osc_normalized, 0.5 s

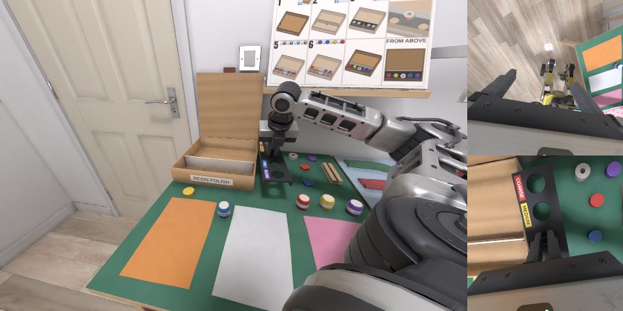R 374 -482 108, 26 -28 -92, -72 -69 0, 11. L 329 233 379, 0 0 -100, 0 -100 0, 110. Base. Head -42 30. Camera 107 -61 369, 64 -58 -50, -67 -74 0

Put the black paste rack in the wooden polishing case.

[0.161, 0.196, 0.001, 0.005, 0.000, 0.456, 1.00, 0.000, 0.000, 0.000, 0.000, 0.000, 0.000, -1.00, 0.000, 0.000, 0.000, 0.000, 0.000]
